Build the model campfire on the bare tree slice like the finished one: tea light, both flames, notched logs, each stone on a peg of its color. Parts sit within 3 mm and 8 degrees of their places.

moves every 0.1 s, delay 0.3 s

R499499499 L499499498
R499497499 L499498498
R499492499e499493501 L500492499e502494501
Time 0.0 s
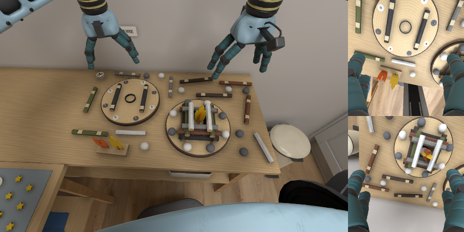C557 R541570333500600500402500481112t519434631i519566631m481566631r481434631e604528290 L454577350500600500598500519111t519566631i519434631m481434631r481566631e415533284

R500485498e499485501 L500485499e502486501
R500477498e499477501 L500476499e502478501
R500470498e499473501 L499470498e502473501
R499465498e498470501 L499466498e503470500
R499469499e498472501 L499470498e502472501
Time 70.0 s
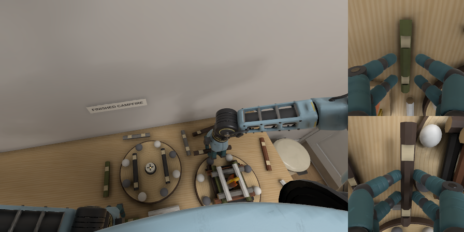C557 R535658307501600500520500402012t518487631i519516631m481515631r481486630e599568296 L451665246500600500485500599025t518521631i519479631m481479631r481521631e382578245

R440496470
R440499469e442520514
R440501470500499501500e439518510
R440503469
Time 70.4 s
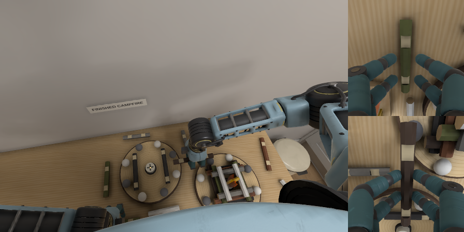C557 R514656297501600500520500402012t518487631i519516631m481515631r481486630e582576304 L451665246500600500485500599025t518521631i519479631m481479631r481521631e382578245

R442504470
R445505471
R458509478
R472512485
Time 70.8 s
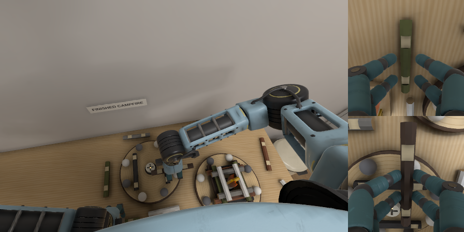C557 R493656287501600500521500402012t518487631i519516631m481515631r481486630e561582306 L451665246500600500485500599025t518521631i519479631m481479631r481521631e382578245

R487510492
hold
R500501499
hold
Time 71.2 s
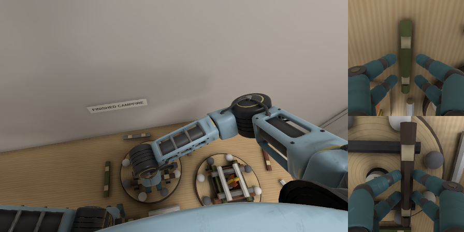C557 R479660280501600500521500402012t518487631i519516631m481515631r481486630e549587303 L451665246500600500485500599025t518521631i519479631m481479631r481521631e382578245

hold
hold
hold
hold
R502500500
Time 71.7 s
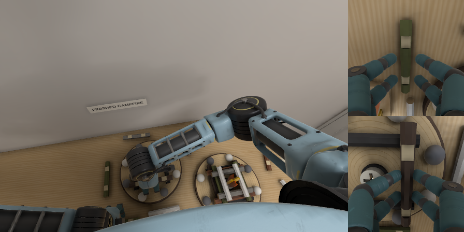C557 R478660279501600500521500402012t518487631i519516631m481515631r481486630e548587303 L451665246500600500485500599025t518521631i519479631m481479631r481521631e382578245

hold
hold
Rt500511496r500516493
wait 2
R501503500500500499500
R501507500
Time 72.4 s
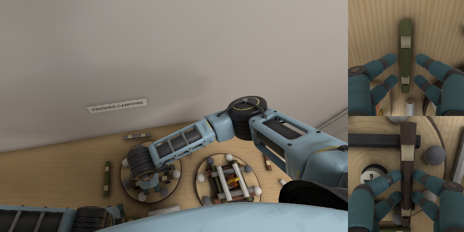C557 R478661280500600500521500402012t518487631i519516631m481515631r481486630e548587303 L451665246500600500485500599025t518521631i519479631m481479631r481521631e382578245

R501509499
R501508499
R501505499
hold
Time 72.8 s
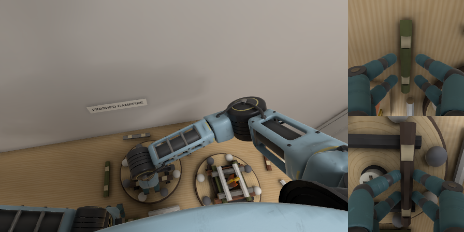C557 R478662280502600500521500402012t518487631i519516631m481515631r481486630e548588302 L451665246500600500485500599025t518521631i519479631m481479631r481521631e382578245

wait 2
Rt500506498i500489496m500491497r500508497
R501499499t500501500i500501500m500501500r500501500
Rt500498500i500502500m500502500r500498500
R501499499t500496500i500504500m500504500r500496500
R501497499t500488500i500509500m500510500r500489500
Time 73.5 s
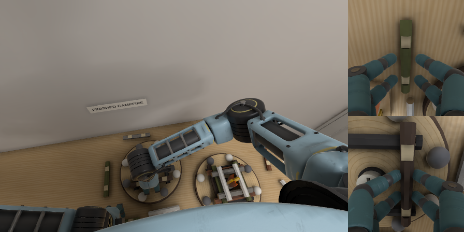C557 R478664280502600500521500402013t518487631i519516631m481515631r481486631e548588302 L451665246500600500485500599025t518521631i519479631m481479631r481521631e382578245

R501494500
R503486502t500493500i500505500m500505500r500494500
R508479507501499500500
R522480519
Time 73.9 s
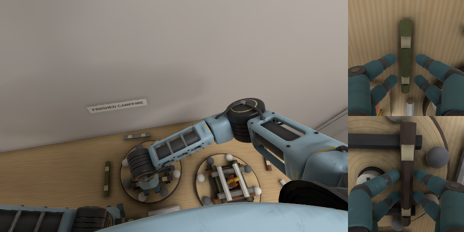C557 R478663280501600500521500402027t518479631i519522632m481522631r481479631e548588302 L451665246500600500485500599025t518521631i519479631m481479631r481521631e382578245

R536487532501498500500
R546496542501497500500
R550501546501496501500
R551503547501496500500e550479503
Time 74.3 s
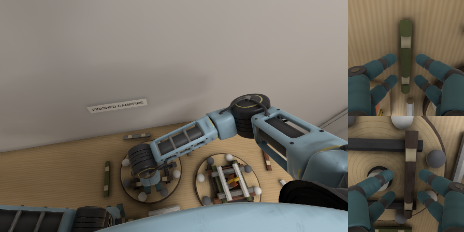C557 R483657284501600501522501402034t518475631i519526632m481525631r481475631e555584306 L451665246500600500485500599025t518521631i519479631m481479631r481521631e382578245

R551504547501496500500
R550504547501497500500
R550505547501497500500
R551505547502497500500
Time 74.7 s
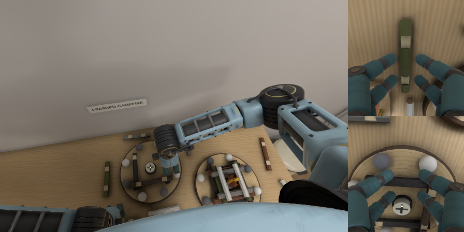C557 R499657300500600502527502404034t518475631i519526632m481525631r481475631e573577307 L451665246500600500485500599025t518521631i519479631m481479631r481521631e382578245

R551505547502497500500
R551504547502497500500
R550504546501496500500
R550505545502496500500e519489492
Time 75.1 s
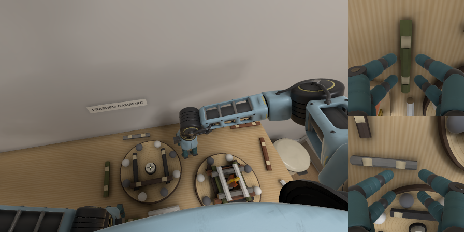C557 R516659316500600503530503405034t518475631i519526632m481525631r481475631e587572304 L451665246500600500485500599025t518521631i519479631m481479631r481521631e382578245

R547506543502497500500
R537509534502498500500
R526511523
R513509512501499500500
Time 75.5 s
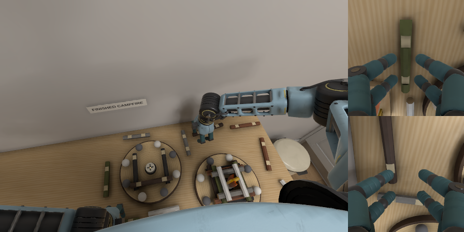C557 R534661333499600504534504406034t518475631i519526632m481525631r481475631e594568300 L451665246500600500485500599025t518521631i519479631m481479631r481521631e382578245

R505505504
R501501500
hold
hold
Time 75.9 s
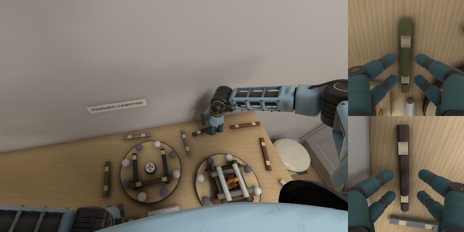C557 R542665341499600505536505407034t518475631i519526632m481525631r481475631e595569299 L451665246500600500485500599025t518521631i519479631m481479631r481521631e382578245

hold
hold
R499499499
hold
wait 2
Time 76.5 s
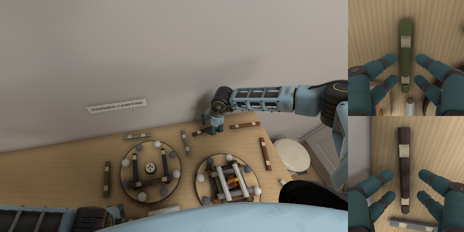C557 R542665341499600505536505407034t518475631i519526632m481525631r481475631e595569299 L451665246500600500485500599025t518521631i519479631m481479631r481521631e382578245

R499508499497500499500t500506500i500494500m500495500r500505500
R498515499495500499500
R498519500495500499500t500506500i500494500m500495500
R499517499t500506500i500494500m500495500r500505500
R500511499t500506500i500494500m500495500r500505500
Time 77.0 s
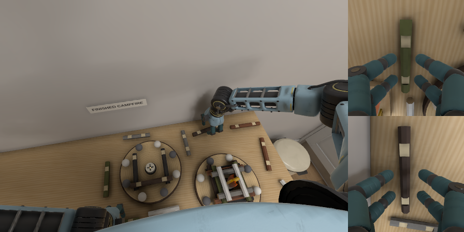C557 R542666341499600504536504407029t518478631i519523632m481523631r481477631e593570300 L451665246500600500485500599025t518521631i519479631m481479631r481521631e382578245

Rt500506500i500494500m500495500
Ri500494499m500495500r500505500
Rt500500499i500499499m500495500r500505500
Rt500504498i500494498m500497499r500503499
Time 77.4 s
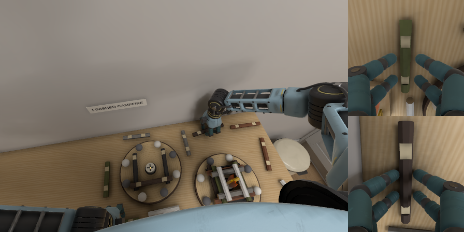C557 R542672341500600500536500407016t518485632i519517632m481517631r481483631e590573301 L451665245500600500485500599025t518521631i519479631m481479631r481521631e382578245

R499498499t500509496i500488495m500490496r500509496
R495489497t500513495i500481492m500484493r500515493
R487478493500501500500t500514495i500480491m500482492r500517492
R472471485500502500500t500513495r500516493
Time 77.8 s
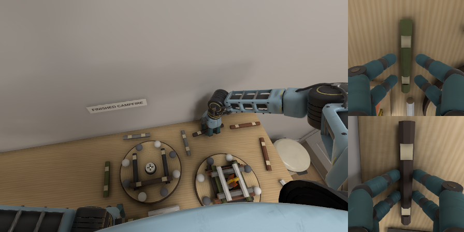C557 R541672341500600500536500407014t518485631i519516632m481516632r481485631e590573301 L451665246500600500485500599025t518521631i519479631m481479631r481521631e382578245

R457470478500503500500
R446474473500504500500
R441477471500504500500e472498515
R440482470500504500500
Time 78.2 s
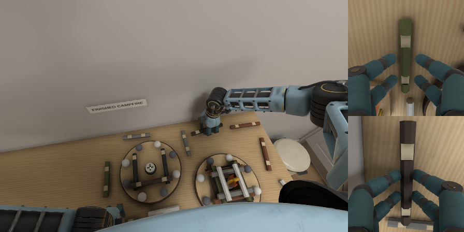C557 R535665338500600500535500406012t518487631i519516631m481515631r481486630e590570302 L451665246500600500485500599025t518521631i519479631m481479631r481521631e382578245

R440486469499505500500
R439490469499505500500
R438494468500505500500
R438498468500504501500
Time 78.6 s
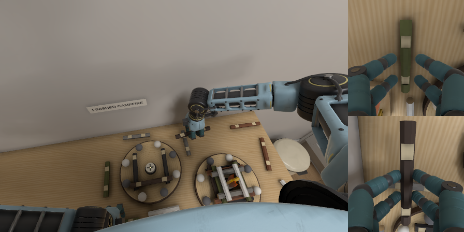C557 R515657328500600501530500405012t518487631i519516631m481515631r481486630e580571307 L451665246500600500485500599025t518521631i519479631m481479631r481521631e382578245

R438501468500504501500
R440505469500505501500
R443507471500505501500
R455510476
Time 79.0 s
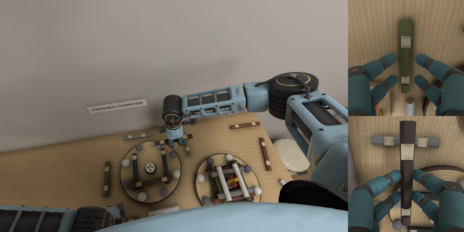C557 R494656317501600500525500403012t518487631i519516631m481515631r481486630e563575309 L451665246500600500485500599025t518521631i519479631m481479631r481521631e382578245

R469511483500502501500
R485509491
hold
hold
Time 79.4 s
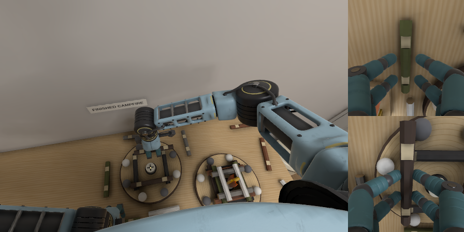C557 R475659308501600500520500402012t518487631i519516631m481515631r481486630e547580307 L451665246500600500485500599025t518521631i519479631m481479631r481521631e382578245

R501500499
hold
R501500499
R501504500500499500500
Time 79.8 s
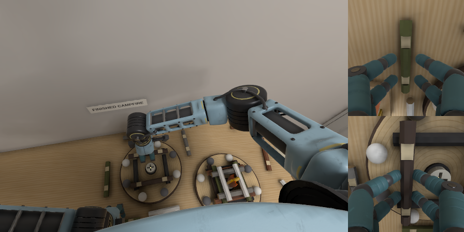C557 R473660307500600500519500402012t518487631i519516631m481515631r481486630e545580306 L451665246500600500485500599025t518521631i519479631m481479631r481521631e382578245

R502508501500497499500
R502510500
R501508500
R501505499
hold
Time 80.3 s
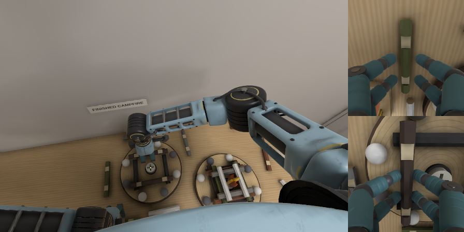C557 R473662307501600500521499402012t518487631i519516631m481515631r481486630e544581306 L451665246500600500485500599025t518521631i519479631m481479631r481521631e382578245

hold
R501500500t500509497i500485494m500486494r500512495
R501499500t500503499i500495498m500495498r500504498
Rt500499500i500501500m500501500r500499500
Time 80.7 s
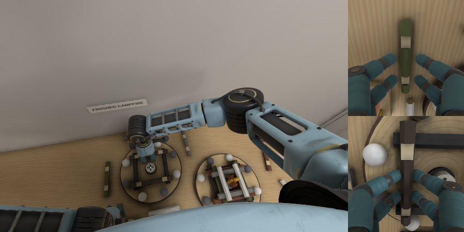C557 R473664307501600500522499402012t518487631i519516631m481515631r481486630e544582305 L451665246500600500485500599025t518521631i519479631m481479631r481521631e382578245

Rt500497500i500503500m500503500r500497500
R501497499t500495500i500505500m500505500r500495500
R502495499t500489500i500510500m500510500r500489500
R505489501t500491500i500507500m500508500r500492500
R512484503m500505500e513489508
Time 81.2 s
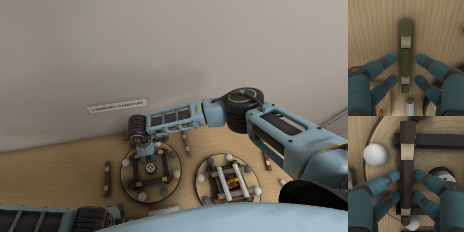C557 R473664307501600500522499402019t518484631i519519631m481518631r481483631e544582305 L451665246500600500485500599025t518521631i519479631m481479631r481521631e382578245

R529483509e528486511
R546486515500501500500
R559490519
R564492521500501500500
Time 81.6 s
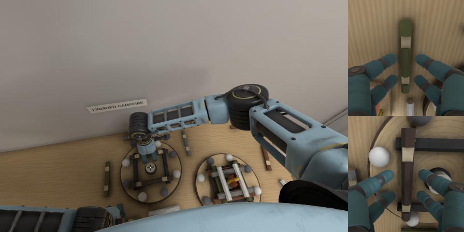C557 R477659308501600500522500402034t518475631i519525632m481525631r481475631e549579308 L451665246500600500485500599025t518521631i519479631m481479631r481521631e382578245

R566494521500501500500
R566495521
R565496522
R565497521500501500500
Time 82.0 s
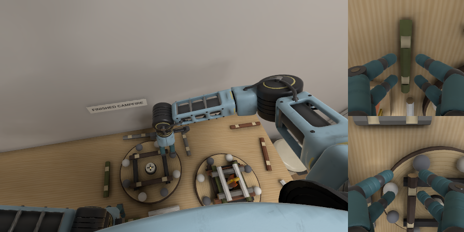C557 R497656315500600500520500402035t518475631i519526632m481525631r481475631e568574309 L451665246500600500485500599025t518521631i519479631m481479631r481521631e382578245

R565498521e546484484
R566499521500502499500
R566500522
R565501521
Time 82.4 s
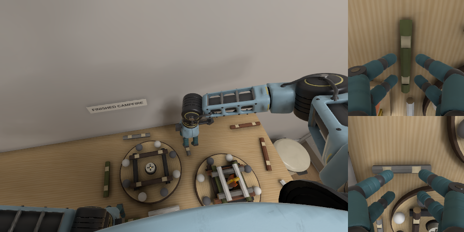C557 R519655323499600500519501402035t518475631i519526631m481525631r481475631e587569304 L451665246500600500485500599025t518521631i519479631m481479631r481521631e382578245

R565503522500501500500
R565504522
R565506521500501500500
R564507521
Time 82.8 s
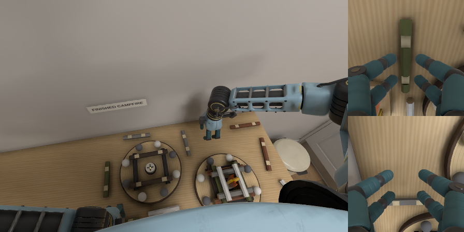C557 R542656331500600500518500402035t518475631i519526631m481525631r481475631e600565296 L451665246500600500485500599025t518521631i519479631m481479631r481521631e382578245

R564508521500501499500
R564509521
R563510521501501499500
R559511519501501500500e503499497
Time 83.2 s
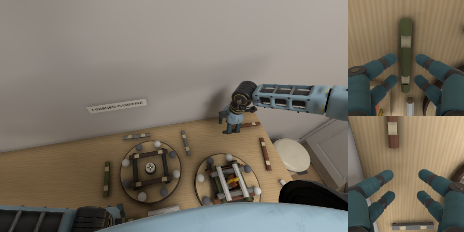C557 R564658339499600500517500401035t518475631i519526631m481525631r481475631e608563290 L451665246500600500485500599025t518521631i519479631m481479631r481521631e382578245

R546513515501501500500e499502500
R531513510
R516510505
hold
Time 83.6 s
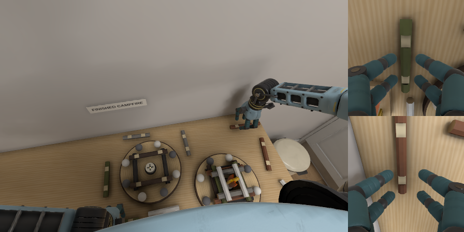C557 R585662346499600500516500401035t518475631i519526631m481525631r481475631e609563288 L451665246500600500485500599025t518521631i519479631m481479631r481521631e381578245

hold
hold
hold
R498507499t500505500i500494500m500495500r500504501
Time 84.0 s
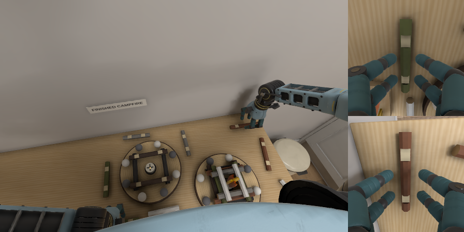C557 R589665347499600500516500401035t518475631i519526631m481525631r481475631e608565288 L451665246500600500485500599025t518521631i519479631m481479631r481521631e382578245

R497515499
R497519499t500505500i500494499m500495500r500504500
R499517499t500505500i500494500m500495500r500506500
R499510499t500505500i500494500m500495500r500506500
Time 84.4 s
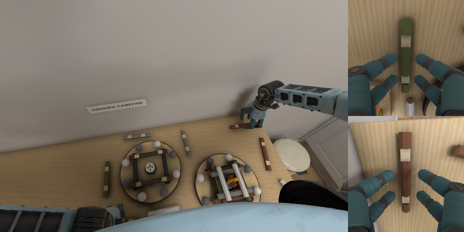C557 R589667347500600500516500401028t518478631i519522632m481522631r481477631e607566289 L451665246500600500485500599025t518521631i519479631m481479631r481521631e382578245

Rt500505500i500495500m500495500
Rt500505500i500494500m500495500r500505500
Rt500501500i500499500m500495500r500506500
Rt500501499i500498499m500499499r500502499
